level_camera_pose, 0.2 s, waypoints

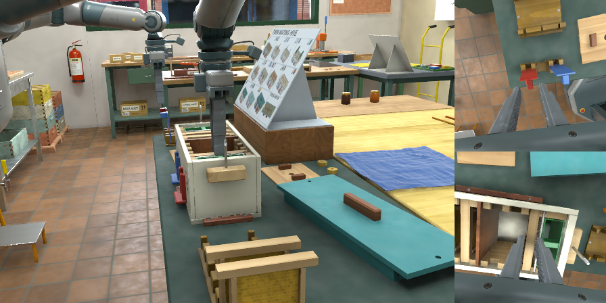R -26 255 878, 0 100 1, 19 1 -98, 22. L -240 249 1474, 1 100 0, 19 0 -98, 36. Base. Camera 393, -1 29 96, 100 3 0
R494564469500600501519501402022 L440562618501600500519500402036 B500500500

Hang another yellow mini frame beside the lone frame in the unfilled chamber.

R493564469500600501519501402031
